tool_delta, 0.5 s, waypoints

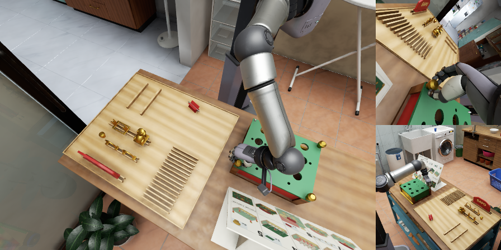R 157 633 202, 1 100 0, -76 0 66, 18, tips 10 21 104, 20 53 105, 5 51 105, -9 34 52. Base. Camera 748, -2 88 48, 100 3 0

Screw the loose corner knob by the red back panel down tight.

R500496500500501643484t504510498i499495499m500495498r500500497 B500500500
